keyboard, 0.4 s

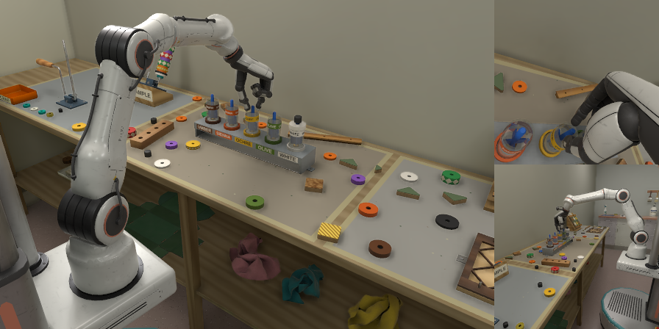R 26 544 1347, 1 100 0, 90 -1 43, 9, tips 21 45 176, 22 87 178, 9 63 104, -14 57 93, -31 56 84. Base. Camera 1518, 0 50 86, 100 -1 0

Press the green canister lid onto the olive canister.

> r20 x1
